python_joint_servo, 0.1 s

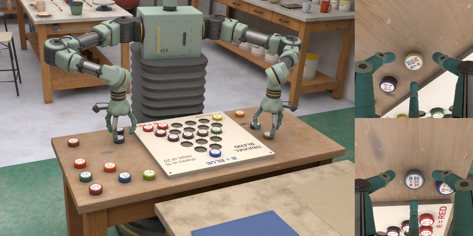R joints 83 60 -99 118 -128 94 56, 416 -301 41, 0 0 -100, -90 43 0, 78, tips 0 -48 147, 41 23 147, -41 23 146. L joints 80 52 -92 96 -127 98 5, 507 314 41, 0 0 -100, 99 -17 0, 78, tips 0 47 146, 41 -24 146, -41 -23 146. Torso joints 382. Base. Camera 2012 -537 853, -87 26 -42, 27 96 4
right.servo_j([1.453, 1.051, -1.721, 2.059, -2.242, 1.641, 0.981])
right.gripper.move(0.078)
right.move_thumb(0.000, -0.048, 0.147)
right.move_index(0.041, 0.023, 0.147)
right.move_middle(-0.041, 0.023, 0.146)
left.servo_j([1.402, 0.904, -1.597, 1.673, -2.217, 1.705, 0.095])
left.gripper.move(0.078)
left.move_thumb(0.000, 0.047, 0.146)
left.move_index(0.041, -0.024, 0.146)
left.move_middle(-0.041, -0.023, 0.146)
torso.move(0.382)
base.move(0.000, 0.000, 0.000)

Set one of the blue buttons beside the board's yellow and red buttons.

right.servo_j([1.442, 1.049, -1.726, 2.055, -2.248, 1.628, 0.987])
right.gripper.move(0.066)
right.move_thumb(0.000, -0.040, 0.147)
right.move_index(0.033, 0.019, 0.147)
right.move_middle(-0.034, 0.019, 0.146)
left.gripper.move(0.079)
left.move_thumb(0.000, 0.048, 0.146)
left.move_index(0.040, -0.023, 0.146)
left.move_middle(-0.040, -0.023, 0.146)
